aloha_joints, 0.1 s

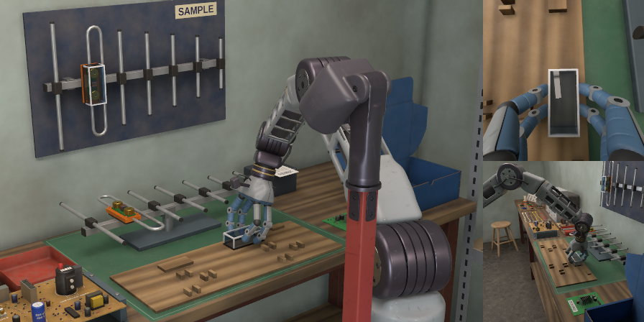R joints 22 51 78 23 61 -34, 935 -155 32, 0 37 -93, 100 -3 -1, 41, tips 18 -28 147, 18 29 147, -18 28 147, -18 -28 146. Torso joints 318. Base. Camera -452 968 806, 74 -60 -31, -63 -78 0
[0.380, 0.896, 1.361, 0.409, 1.065, -0.586, 0.32, 0.018, -0.028, 0.147, 0.018, 0.029, 0.147, -0.018, 0.028, 0.147, -0.018, -0.028, 0.146, 0.318, 0.000, 0.000, 0.000]

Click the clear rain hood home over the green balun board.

[0.380, 0.893, 1.361, 0.409, 1.068, -0.584, 0.18, 0.018, -0.011, 0.141, 0.018, 0.004, 0.138, -0.018, 0.005, 0.139, -0.018, -0.006, 0.139, 0.318, 0.000, 0.000, 0.000]
